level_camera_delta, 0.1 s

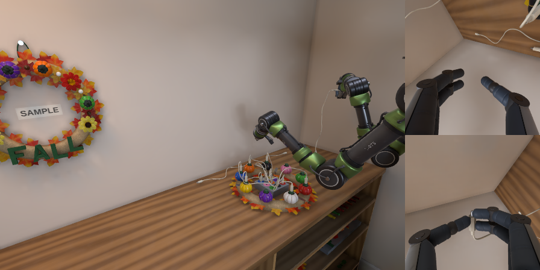R 770 161 1218, 22 48 85, -15 88 -46, 4, tips 0 -11 128, 12 9 129, -12 10 130. L 356 385 1163, 45 37 81, -74 66 11, 30, tips 0 24 146, 12 -23 147, -12 -23 147. Base. Camera 630, -1 31 95, 100 3 0

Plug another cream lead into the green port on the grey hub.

R464540502496485507496t500507496i500494497m500491494 L500500500500500500500t500501500i500499500m500500500 B500500500
